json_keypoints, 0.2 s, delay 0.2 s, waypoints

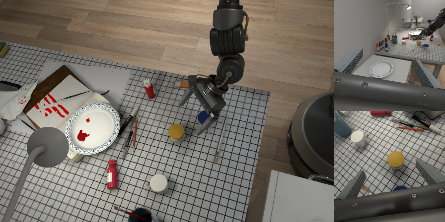R 425 -681 129, 49 -47 -73, -71 -70 -2, 110. L 472 41 328, 41 -90 -10, -87 -36 -33, 110. Camera 798 -505 919, -41 -28 -87, -32 93 -15
{"right": {"points": [366.5, -624.0, 217.1, 471.3, -635.1, 130.3, 379.1, -726.7, 128.1]}, "left": {"points": [421.8, 150.0, 340.5, 414.8, 17.8, 307.2, 528.2, 65.1, 349.6]}}

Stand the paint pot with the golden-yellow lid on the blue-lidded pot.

{"right": {"points": [373.8, -634.3, 176.6, 476.4, -655.8, 89.3, 376.5, -739.0, 89.1]}, "left": {"points": [421.6, 150.3, 340.5, 414.7, 18.1, 307.3, 528.1, 65.4, 349.8]}}
